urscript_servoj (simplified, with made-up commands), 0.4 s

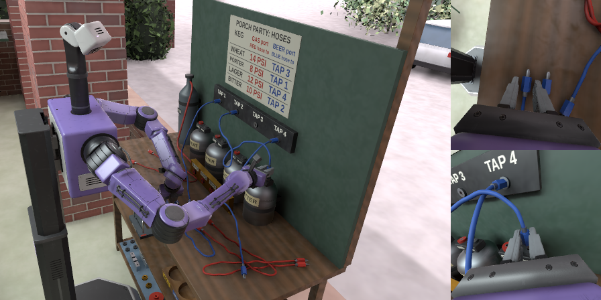R joints 41 66 132 101 18 12 48, 678 -300 254, 93 34 -14, 34 -94 0, 18. L joints 79 -6 69 84 42 117 142, 360 -38 21, 2 42 -91, 100 -6 0, 31. Torso joints 758. Base. Camera -166 -1292 984, 48 75 -45, 86 -50 8
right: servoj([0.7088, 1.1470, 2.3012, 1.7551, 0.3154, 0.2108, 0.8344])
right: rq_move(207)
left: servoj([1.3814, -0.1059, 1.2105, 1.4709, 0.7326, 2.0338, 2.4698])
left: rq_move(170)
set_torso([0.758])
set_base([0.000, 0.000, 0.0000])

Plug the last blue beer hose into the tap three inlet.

right: servoj([0.8205, 1.1391, 2.1387, 1.6987, 0.3963, 0.2156, 0.7861])
right: rq_move(255)
left: servoj([1.3736, -0.1119, 1.2093, 1.4503, 0.7341, 2.0312, 2.4665])
left: rq_move(244)
set_base([0.000, 0.000, -0.0001])
